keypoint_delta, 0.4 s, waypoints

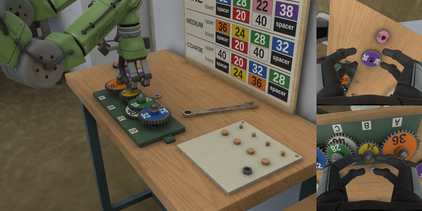R -93 404 890, 0 100 0, -42 0 91, 22, tips 19 -19 131, 18 19 131, -18 18 130, -18 -18 130. L -185 360 1155, 0 100 0, 65 0 76, 55, tips 18 35 135, 18 -36 135, -18 -35 135, -18 35 135. Base. Camera 466, -3 47 88, 100 7 0

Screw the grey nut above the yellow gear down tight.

R487500509519500533480500468t500500500i500500500m500500500r500500500 L500500500503500503497500497t500500500i500500501m500500500r500500500
